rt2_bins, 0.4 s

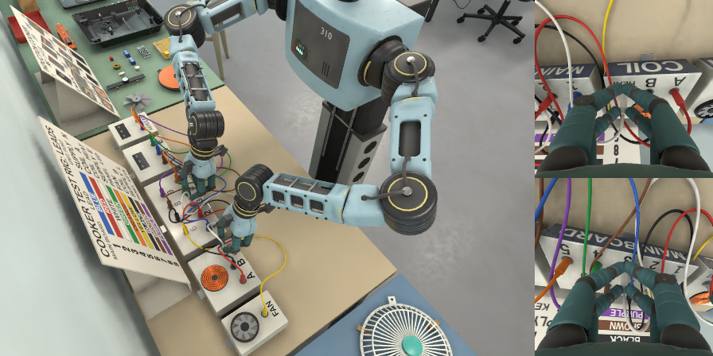R 490 9 92, 30 8 -95, -25 97 0, 0, tips 18 -4 131, 19 7 131, -19 9 131, -19 -8 131. L 485 196 88, 31 -1 -95, 5 100 0, 0, tips 19 4 133, 19 -8 133, -19 -12 131, -19 10 131. Base. Camera 664 572 912, -36 -48 -80, -83 55 4

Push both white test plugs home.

0 128 128 123 128 128 128 255 128 135 123 128 118 119 128 118 120 128 138 119 129 128 123 128 128 128 255 128 124 125 128 131 124 128 136 125 128 120 125 128 128 128
